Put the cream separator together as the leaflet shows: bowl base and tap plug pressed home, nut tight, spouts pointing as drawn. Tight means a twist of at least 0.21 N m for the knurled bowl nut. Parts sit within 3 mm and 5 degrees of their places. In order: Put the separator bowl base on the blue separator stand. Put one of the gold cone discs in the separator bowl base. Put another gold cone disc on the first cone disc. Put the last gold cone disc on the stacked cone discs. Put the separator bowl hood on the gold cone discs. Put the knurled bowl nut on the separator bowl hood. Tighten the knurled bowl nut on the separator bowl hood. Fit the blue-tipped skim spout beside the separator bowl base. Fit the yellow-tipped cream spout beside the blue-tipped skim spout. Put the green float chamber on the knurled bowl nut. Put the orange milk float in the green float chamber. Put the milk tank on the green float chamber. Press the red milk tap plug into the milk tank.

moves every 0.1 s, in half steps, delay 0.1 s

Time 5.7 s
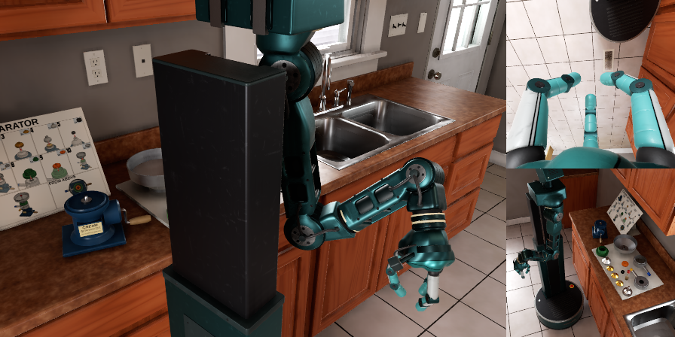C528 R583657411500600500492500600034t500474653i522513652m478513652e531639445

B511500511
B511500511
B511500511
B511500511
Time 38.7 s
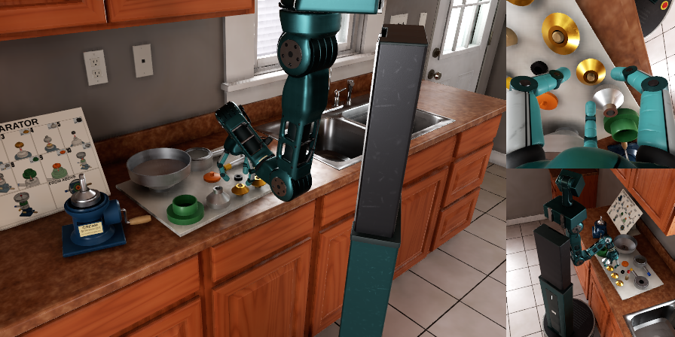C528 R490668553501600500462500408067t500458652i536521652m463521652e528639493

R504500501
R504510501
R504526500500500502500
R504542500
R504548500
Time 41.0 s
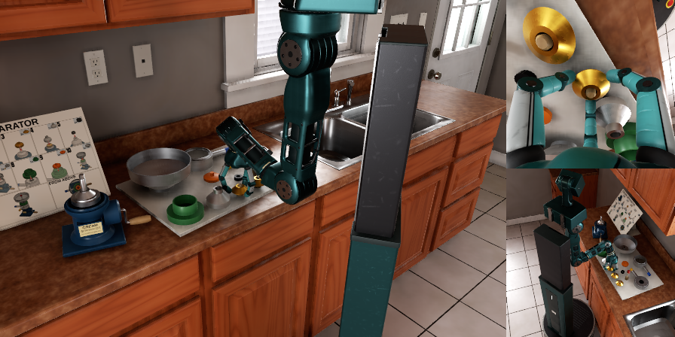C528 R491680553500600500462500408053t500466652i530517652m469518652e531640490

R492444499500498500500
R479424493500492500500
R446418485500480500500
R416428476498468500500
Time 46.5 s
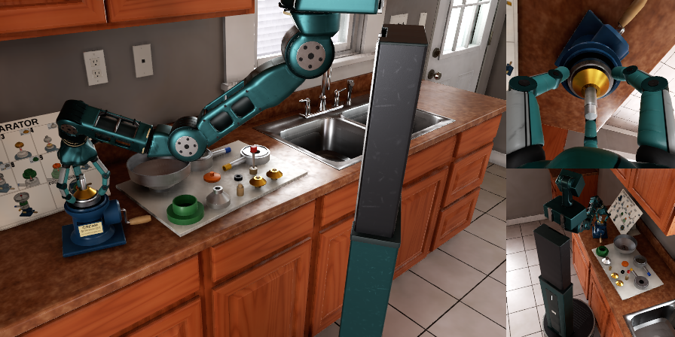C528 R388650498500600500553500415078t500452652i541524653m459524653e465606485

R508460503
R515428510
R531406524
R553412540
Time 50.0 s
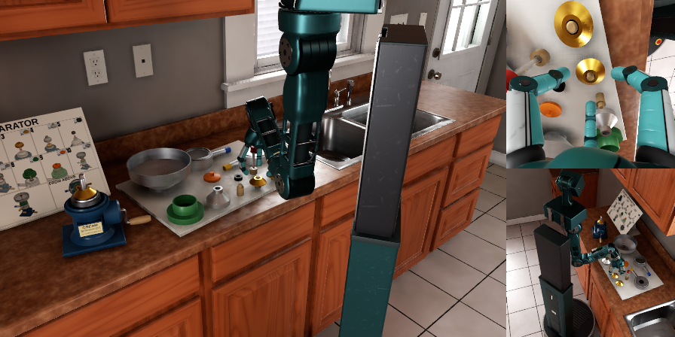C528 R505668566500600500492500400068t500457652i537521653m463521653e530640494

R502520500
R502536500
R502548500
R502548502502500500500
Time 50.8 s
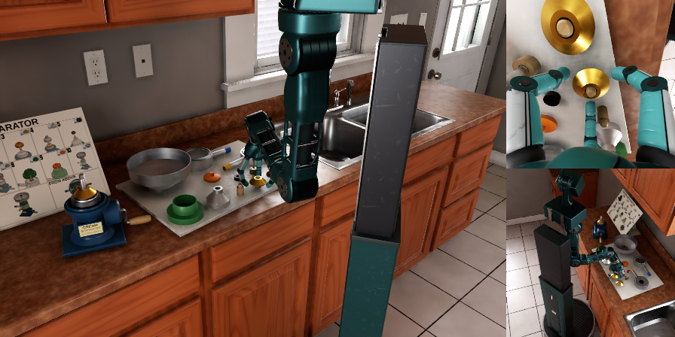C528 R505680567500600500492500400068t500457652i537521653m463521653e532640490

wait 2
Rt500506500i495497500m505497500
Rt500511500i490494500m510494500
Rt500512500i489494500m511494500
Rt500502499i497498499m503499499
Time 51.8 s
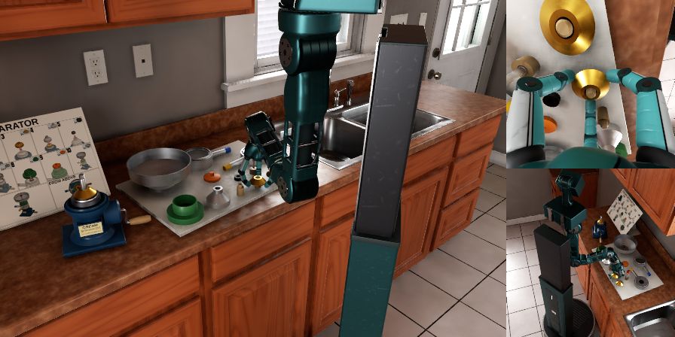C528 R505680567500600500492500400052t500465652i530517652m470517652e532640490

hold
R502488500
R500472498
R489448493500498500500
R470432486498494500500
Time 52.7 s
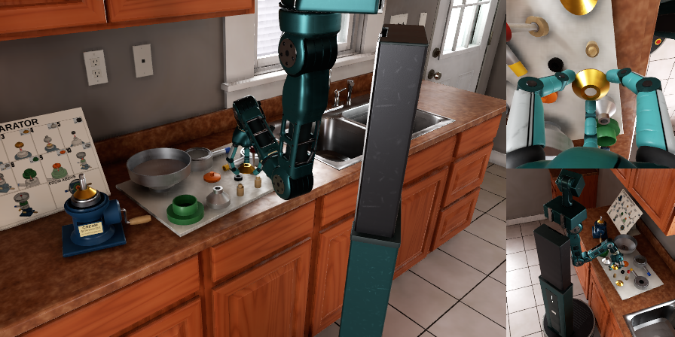C528 R487663558500600501505501400052t500466652i530517652m470517652e527639495

R386460445498478500500
R389458447498478500500
R389458447498478502500
R389458447498480502500
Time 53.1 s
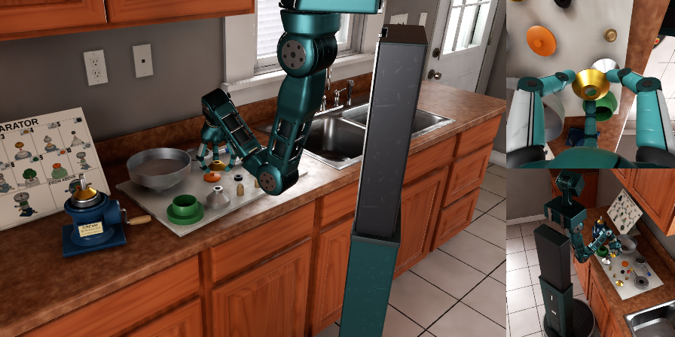C528 R467655548501600501519500402052t500466652i530517652m470517652e514637500

R388458445498482500500
R390456443498482500500
R392458443498482502500
R394458441500484502500
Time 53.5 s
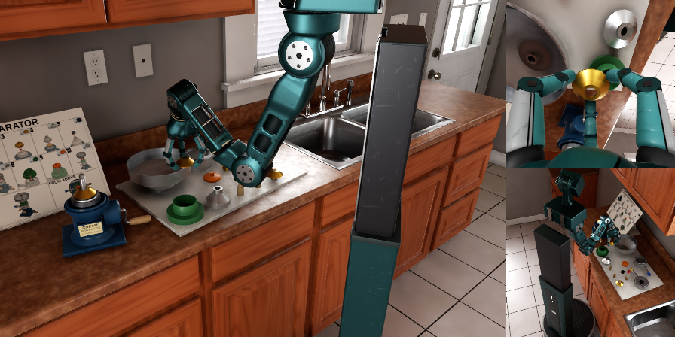C528 R440645535500600500533500406052t500466652i530517652m470517652e496630501

R394460439500486502500
R395460436500486502500
R397462434498486502500
R399462430498486500500
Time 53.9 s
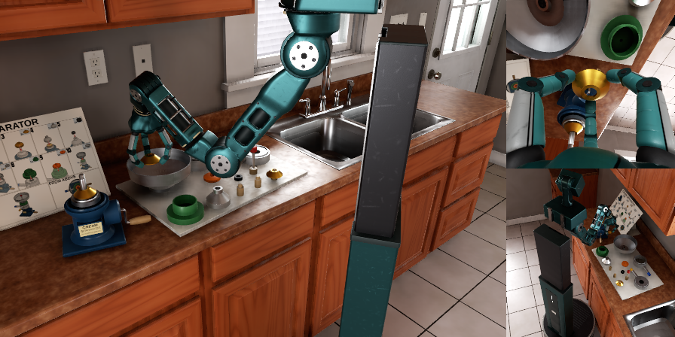C528 R418637522500600500543500409052t500466652i530517652m470517652e479620496

R400462428500488500500
R402466425500488502500
R406478423500490502500
R416494426498490502500
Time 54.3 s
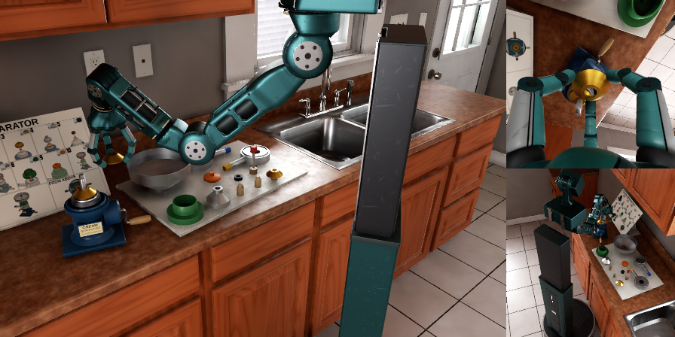C528 R400631508501600500549500413052t500466652i530517652m470517652e465606489

R439510443498492502500
R466520466
R488516485
hold
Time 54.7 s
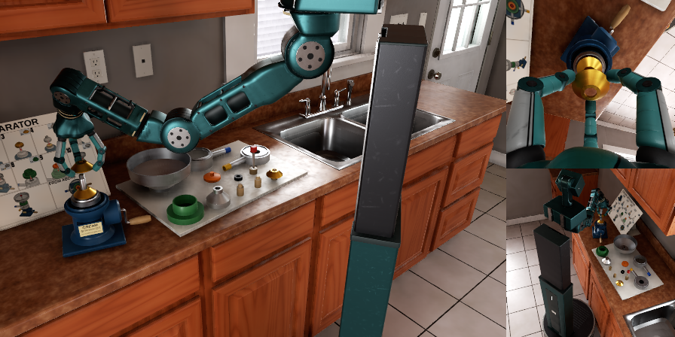C528 R387633497501600500553499415052t500466652i530517652m470517652e461600484

hold
hold
R506506501502500502500
R506514501504500503500
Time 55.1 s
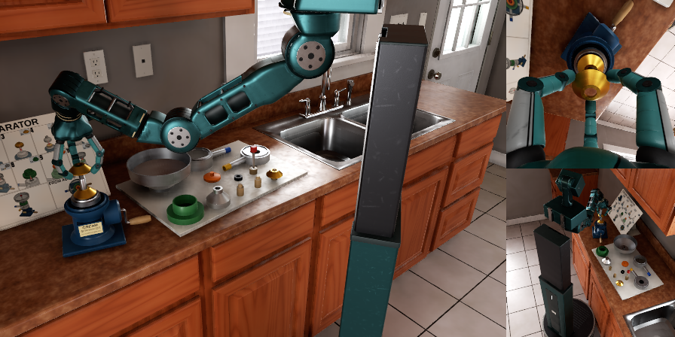C528 R388633498500600500553500415052t500466652i530517652m470517652e461600484

R506524501
R506532501
R506544501
R506552501
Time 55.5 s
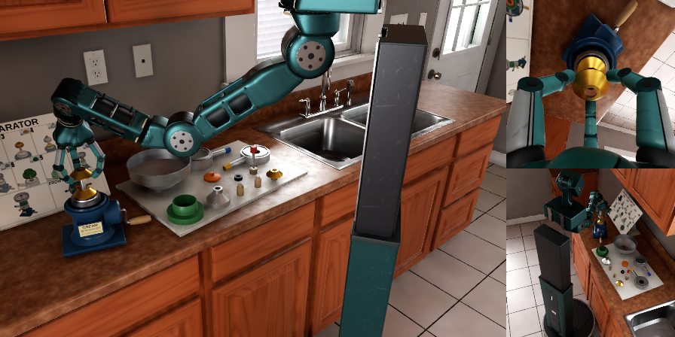C528 R388640498499600501553502415052t500466652i530517652m470517652e463603484

R504548501
R506540501
R506526501
R506518501
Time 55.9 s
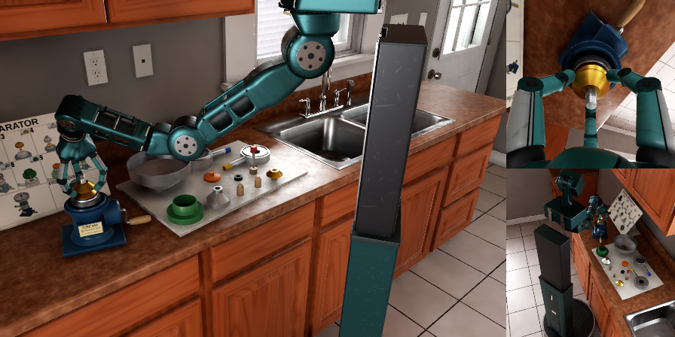C528 R388648498499600501553501415052t500466652i530517652m470517652e465606484

R504508501
hold
R506500499
hold
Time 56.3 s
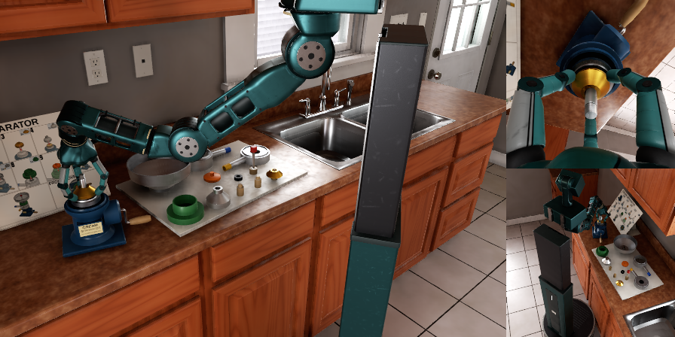C528 R388649498499600501553502415052t500466652i530517652m470517652e465606484

hold
hold
R506502501t500503499i497498499m503498499
Rt500499500i499500500m501500500
Ri501501500m499501500
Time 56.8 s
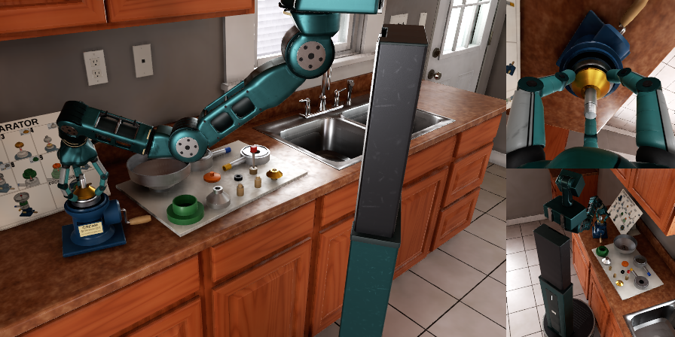C528 R388650498499600501553502415053t500465652i530518652m470518652e465606484

Rt500498500i502501500m498501500
Rt500498500i502501500m498501500
Rt500497500i502501500m497501500
Rt500492500i507504500m493504500
Rt500488500i510506500m489506500
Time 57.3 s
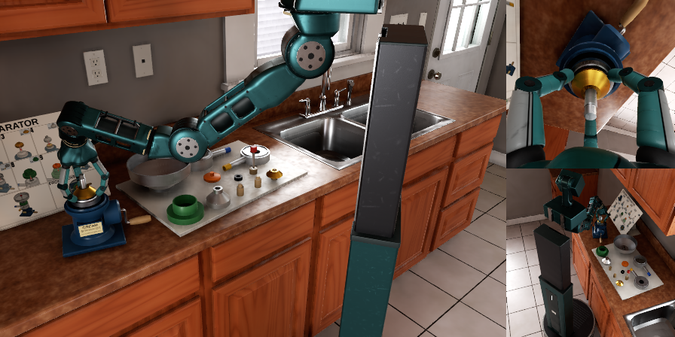C528 R388650498499600501553502415061t500461653i533519652m466520652e465606484

Rm491505500
hold
hold
hold
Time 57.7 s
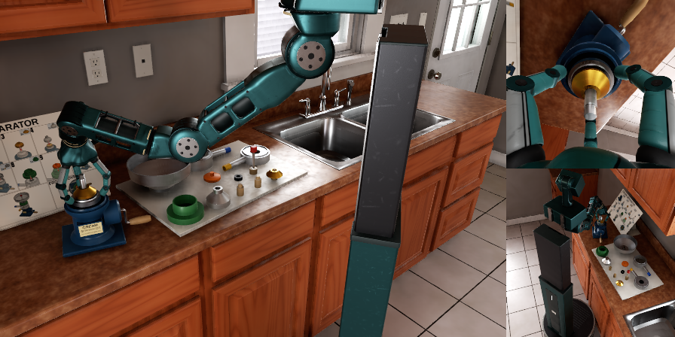C528 R388650498499600501553502415081t500451653i542524652m458524652e465606484

hold
R506466501t500505500i496498500m504498500
R513432504
R530406518500504500500t500505500i496498500m504498500
R557408535500510500500t500501500i499499500m501499500
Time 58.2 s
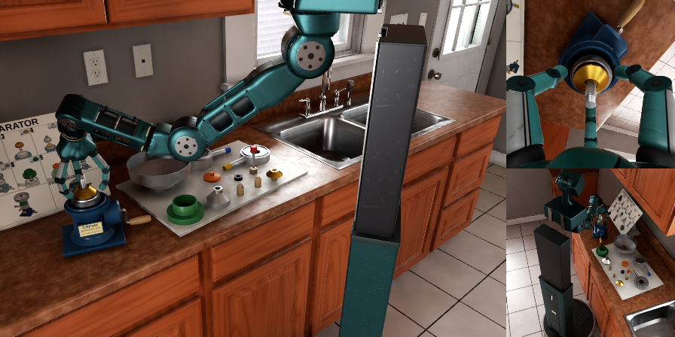C528 R390639499499600501552502415073t500456653i539522652m461523652e464605485

R583442554500516500500t500510498i488493498m512493498
R603488568500522498500t500502500i498499500m502499500
R612520575500524496500t500508498i491495498m509495498
R610532577500524498500t500496501i504502501m496502501
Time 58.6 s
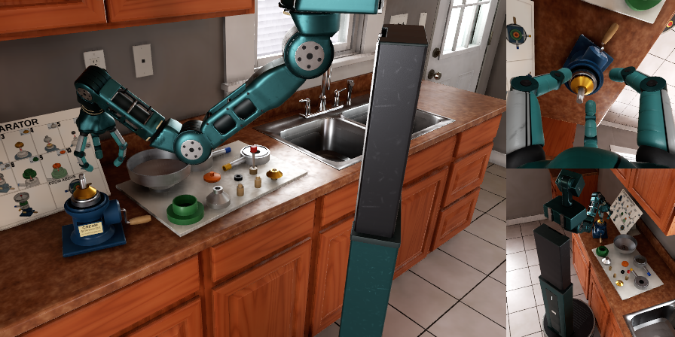C528 R408633511499600501540502408061t500461652i533519652m466519652e472614491

R610538575500524498500
R612540573500526498500
R611540571500526498500
R611540571500528498500
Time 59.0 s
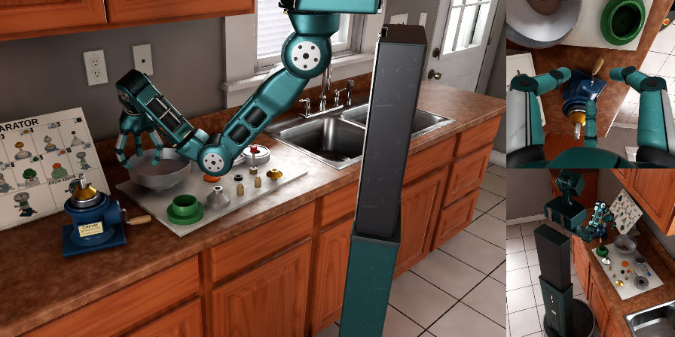C528 R427639524499600501525501403067t500458653i536521652m464521652e486625497

R611540569500528498500
R613540567500526498500
R613538565502526498500
R614536562502526498500
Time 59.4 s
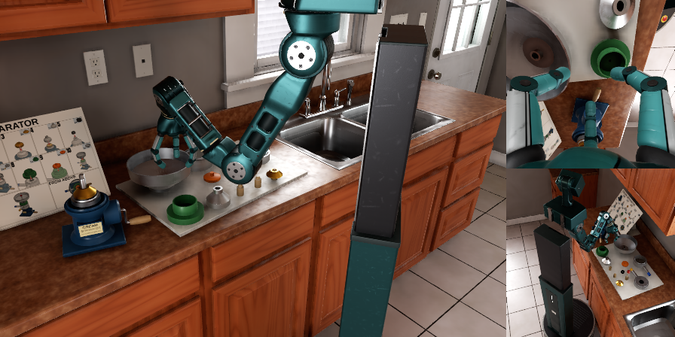C528 R452648540500600501504501400067t500458653i536521653m464521652e502633501

R616536560500524500500
R618534558500522500500
R618530558500520500500
R620528560502518498500
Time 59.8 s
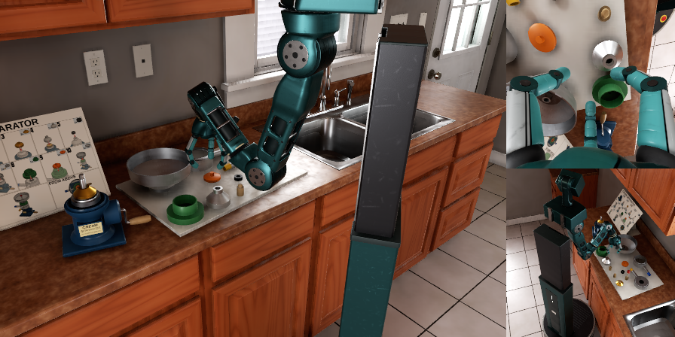C528 R472654551499600500490500401067t500458653i536521653m463521652e517637501

R618524562502514498500
R617520564500512498500
R613520569500508500500
R612524573500506500500
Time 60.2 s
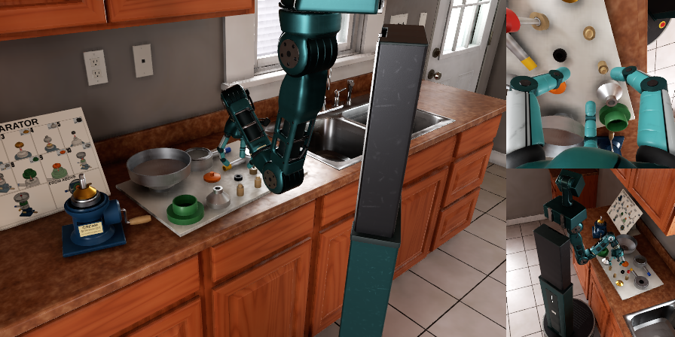C528 R496658564500600500480500402067t500458653i536521653m463521652e526638501

R606532572
R597538565502500498500
R572538548
R544532531502498500500
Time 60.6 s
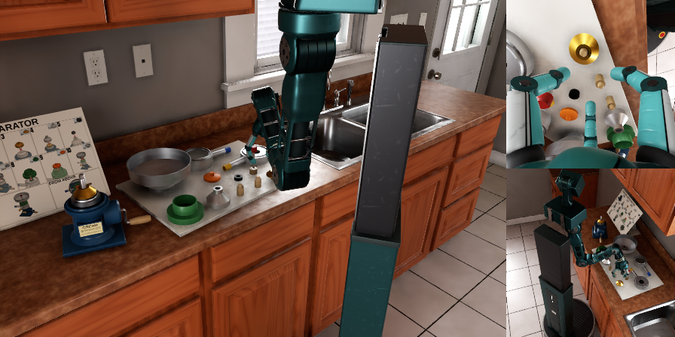C528 R516665577500600499478499402067t500458653i536521653m463521652e530638503

R520520516
R507508505502498500500
hold
hold
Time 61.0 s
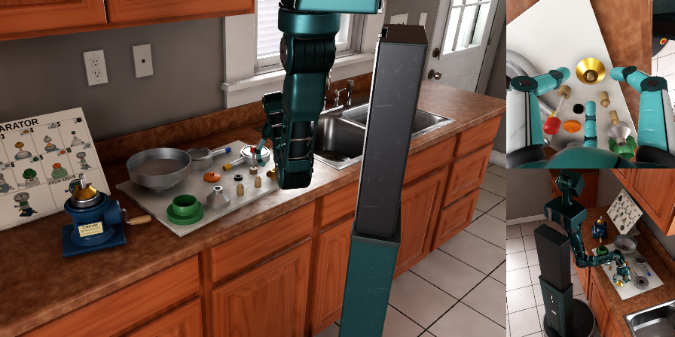C528 R519668580500600500480500402067t500458653i536521653m463521652e530638503

hold
R504502501
R504512501
R504526501
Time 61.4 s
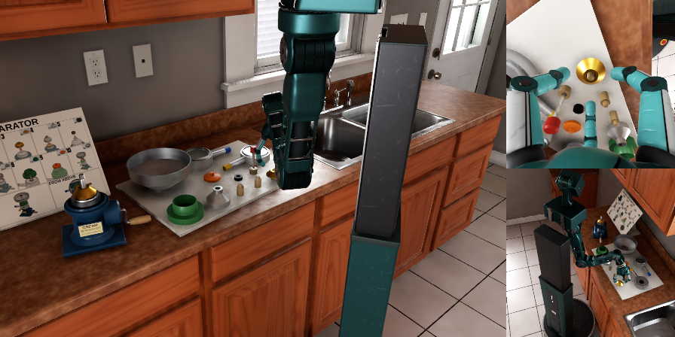C528 R519669580500600500480500402067t500458653i536521653m463521652e530638503

R504542500
R504548500
R504544500
R502534500
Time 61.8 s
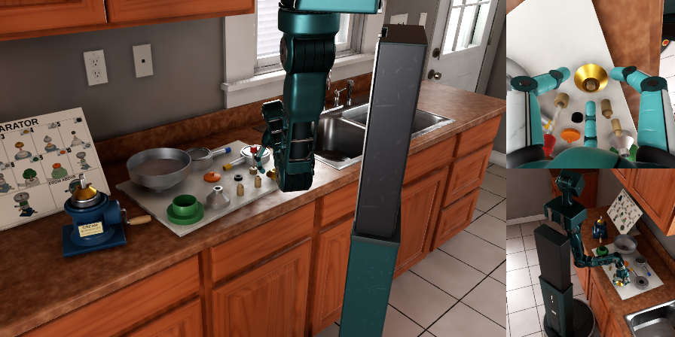C528 R520678580500600500480500402067t500458653i536521653m463521652e531639500

R502520502
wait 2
R504502500
hold
Rt500506500i495497500m505497500
Rt500511500i490494500m510494500
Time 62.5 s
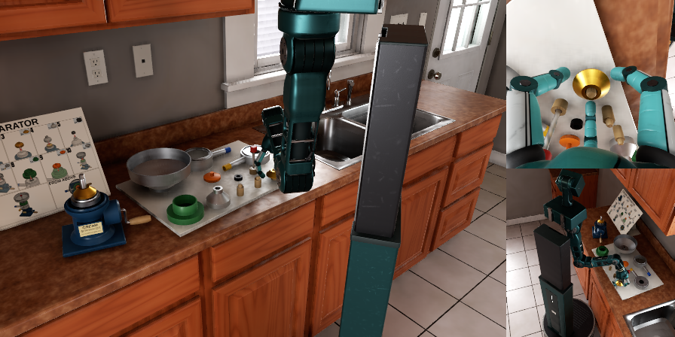C528 R520680580500600500480500402067t500458653i536521653m464521652e531639499

Rt500512500i490494500m510494500
Rt500502500i498499500m502499500
Rt500503498i495497498m505497498
hold
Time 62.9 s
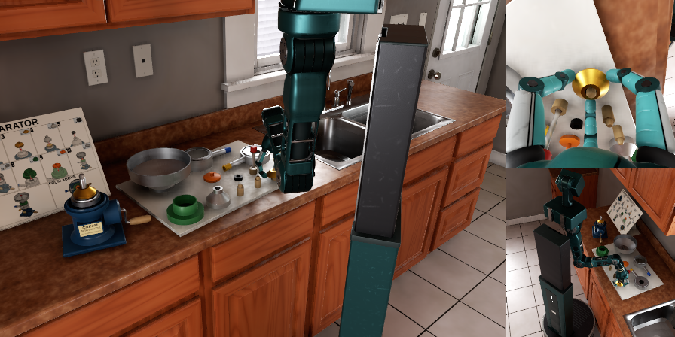C528 R520680580500600500480500402054t500465653i531518653m469518653e531639499

Rt500507498i493496498m507496498
hold
Rt500506499
Ri493496498
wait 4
R502502500
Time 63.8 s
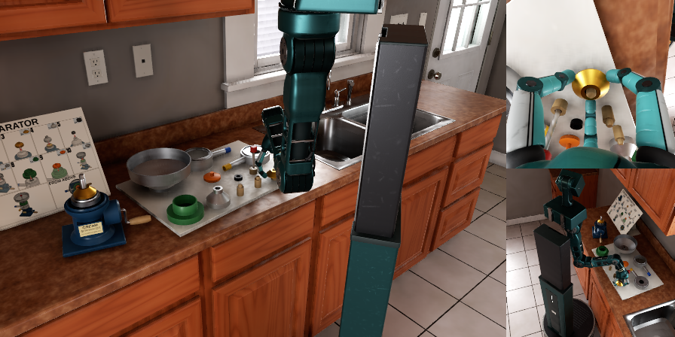C528 R519680580500600500480500402053t500466652i530517652m470518652e531639499

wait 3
R504490500
R502472498
R489444491
R471426479
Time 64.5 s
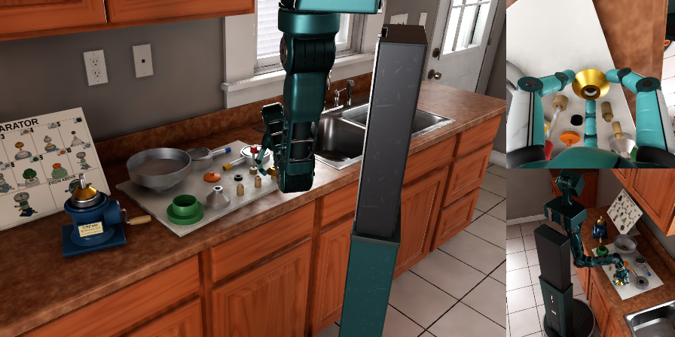C528 R519674580500600500480500402053t500466652i530517652m470518652e531639500

R440430457500496500500
R414446438498490498500
R396456428498482498500
R392458427498476500500
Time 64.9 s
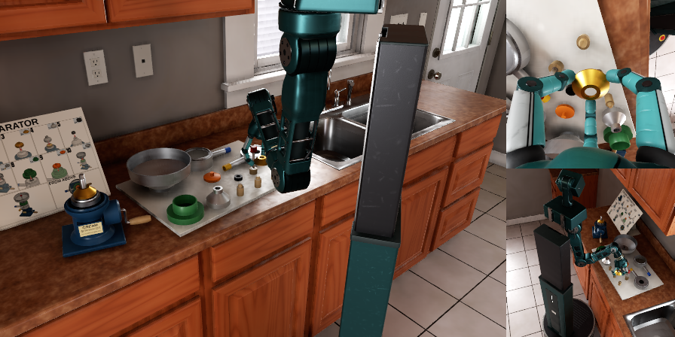C528 R503661569501600501486501401053t500466652i530517652m470518652e527639500

R393460431498472502500
R391460435498470502500
R388460439498470500500
R384460442498470500500
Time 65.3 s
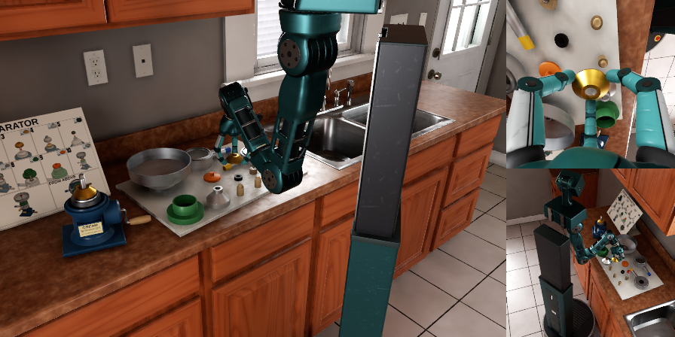C528 R480652555501600501506501400053t500466652i530517652m470518652e520638501

R382460442498472500500
R384462442498474502500
R384464440498476502500
R386466441498478502500
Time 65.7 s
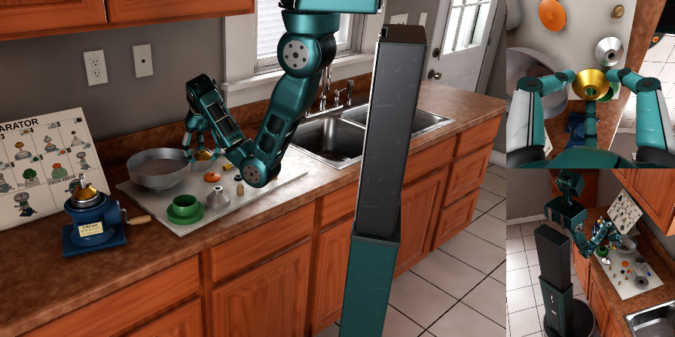C528 R453644542501600501526501404053t500466652i530517652m470518652e504633503

R386468438498480500500
R387468435498482500500
R387470433498484502500
R389472431500484502500
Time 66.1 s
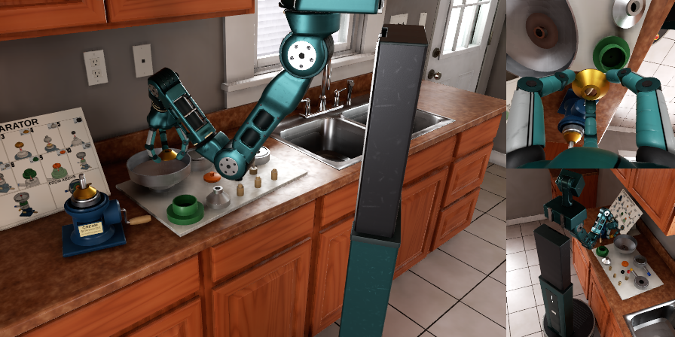C528 R432638530501600500537500407053t500466652i530517652m470518652e487625500

R392474427500484502500
R394474424500486502500
R396476422498486502500
R396478422498486502500
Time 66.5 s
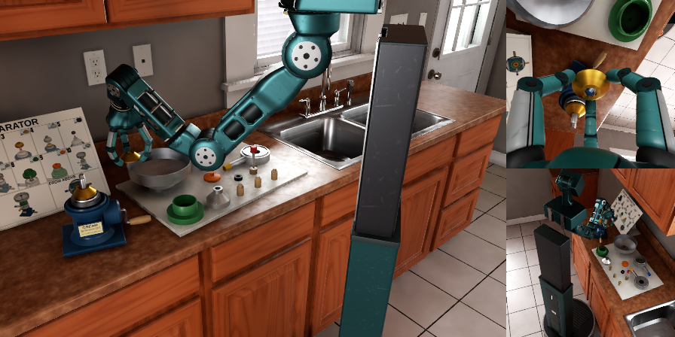C528 R409633514501600500546500411053t500466652i530517652m470518652e472614493

R400486422500488502500
R408494427500490502500
R435508444500492502500
R462516466
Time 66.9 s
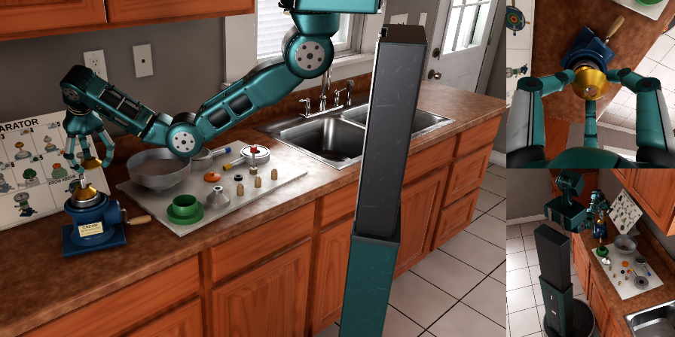C528 R389632499502600501553500415053t500466652i530517652m470518652e462601485

R486516488
hold
hold
hold
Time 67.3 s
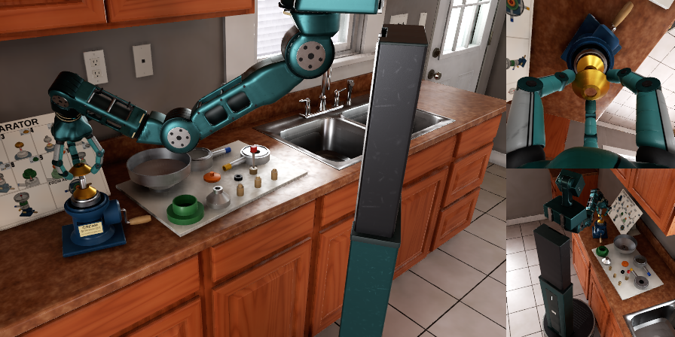C528 R388633498501600500553500415053t500466652i530517652m470518652e461600484

hold
hold
R504506500
R504512500
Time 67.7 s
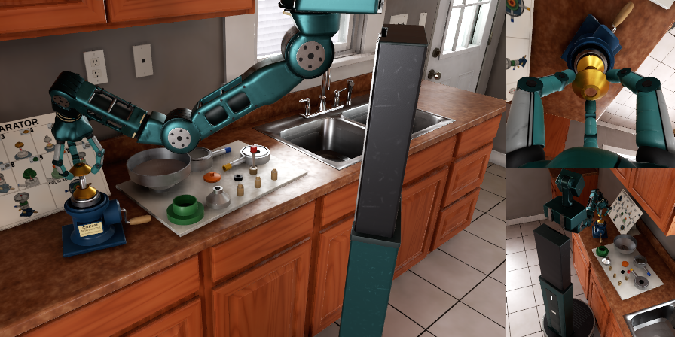C528 R388634498501600500553500415053t500466652i530517652m470518652e461600484

R506522499
R506532499
R506544499
R506550499
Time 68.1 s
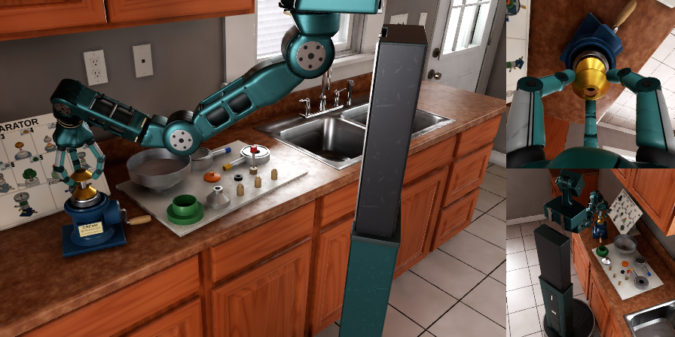C528 R388640498501600500553500415053t500466652i530517652m470518652e462602484

R506544501
R506536501
R506526501
R506518499
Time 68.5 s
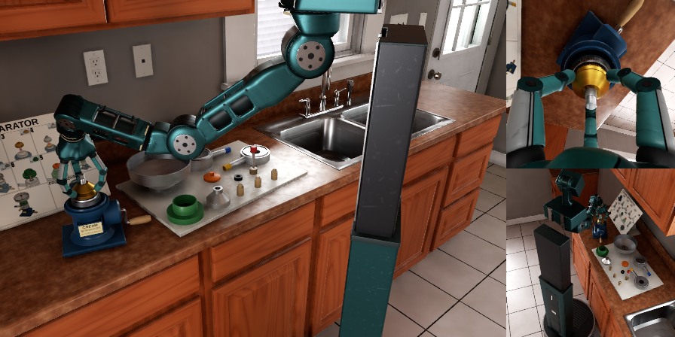C528 R388648498501600500553500415053t500466652i530517652m470517652e464605484

hold
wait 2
R504502501t500504500i495497499m505497499
R504504501t500501500i498499500m502499500
Rt500499500i501500500m499500500
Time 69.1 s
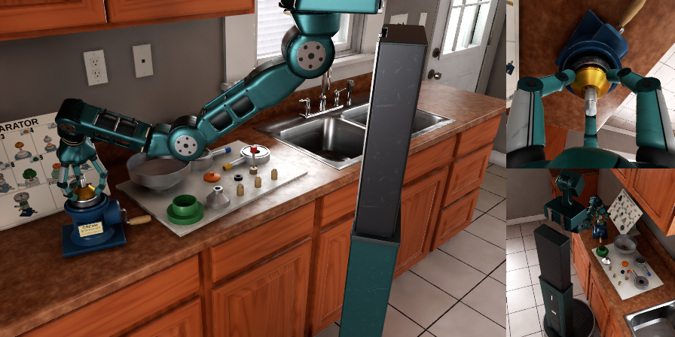C528 R388649497500600500553500415053t500465653i530517653m470518652e464605484

Rt500499500i501501500m499501500
Rt500498500i502501500m498501500
Rt500497500i502501500m498501500
Rt500494500i505503500m495503500
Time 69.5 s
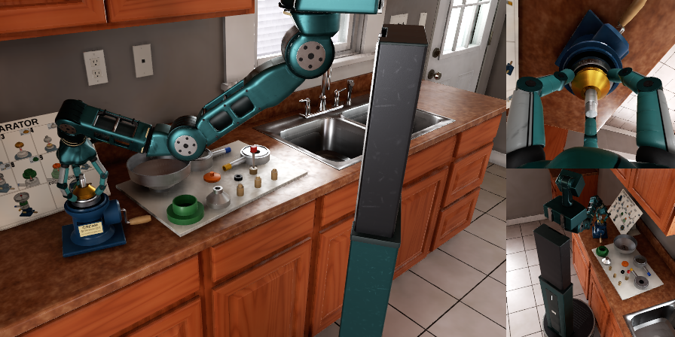C528 R387649498501600500553500415057t500463653i532518653m468519653e464605484

Rt500489500i509505500m491505500
Rt500490500i509505500m491505500
hold
R506498501
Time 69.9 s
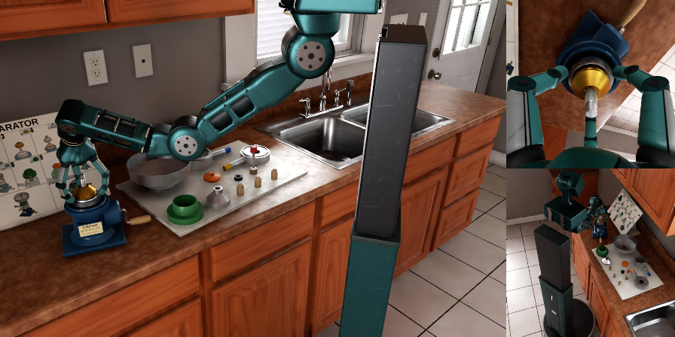C528 R388649498501600500553500415078t500452653i541523653m459523653e464605484

Ri502501500
hold
R506498499
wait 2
R510468503t500506500i495497500m505497500
R521440505t500512500i490494500m510494500
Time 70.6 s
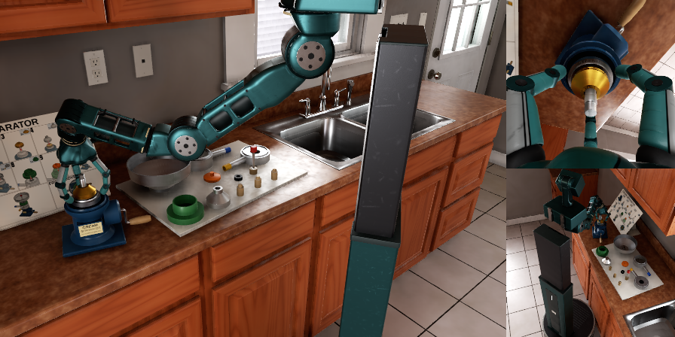C528 R388649497501600500553500415080t500452653i542524653m458524653e464605484

R553440518t500512500i489494500m510494500
R590464529t500513500i489494500m511494500
R614490542t500503499i497498499m503498499
R623510551t500513496i485491495m515491495
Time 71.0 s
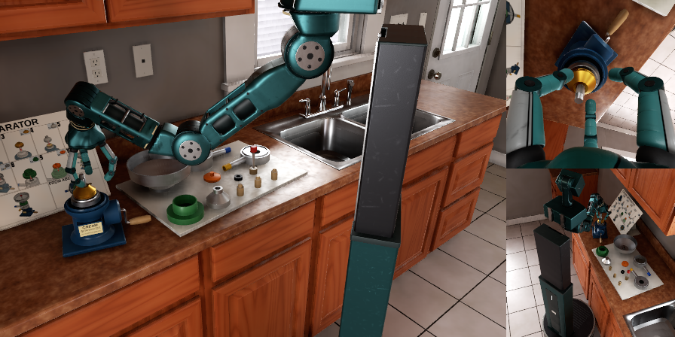C528 R399638501500600500553501415053t500466653i531518653m469518653e472614487

R622524562500502498500t500503500i497498500m503499500
R617532570t500508498i490494497m510494497
R614538575500502498500t500496502i504502502m496502502
R612542575500502498500t500498501i502501501m498501501
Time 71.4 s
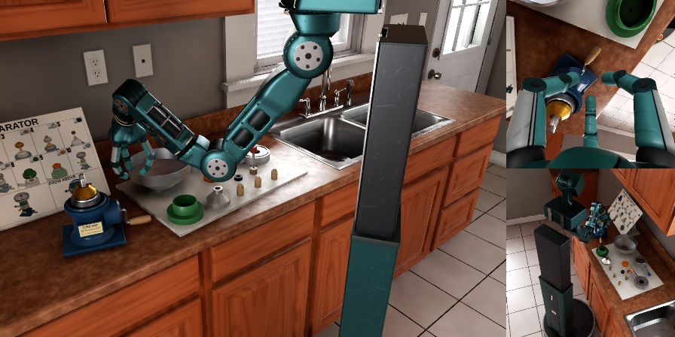C528 R426644516499600500553500415035t500473651i522513650m478513650e489627493

R613542571
R617540564500502498500i502501501m498501501
R620542558
R621546552500504500500
